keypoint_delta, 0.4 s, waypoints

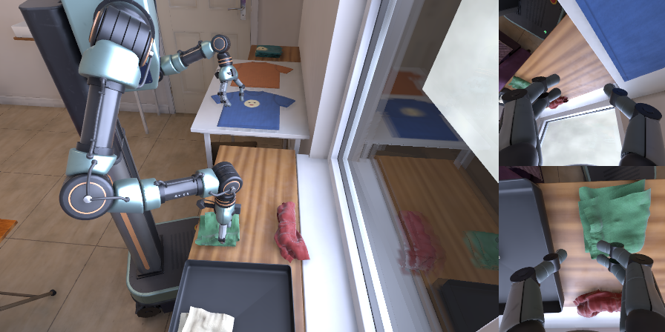R -73 752 538, -7 100 1, 7 0 100, 44, tips 0 -31 145, 12 30 147, -12 30 147. L -59 604 1120, 22 92 -33, 72 7 69, 65, tips 0 42 145, 12 -40 146, -12 -40 146. Base. Camera 846, 1 66 75, 100 -1 0

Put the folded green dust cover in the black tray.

R467511623518500494519500503t500500501i500501500m500500500 L500500501496500497503501503t500500500i500500500m500500500 B500500500
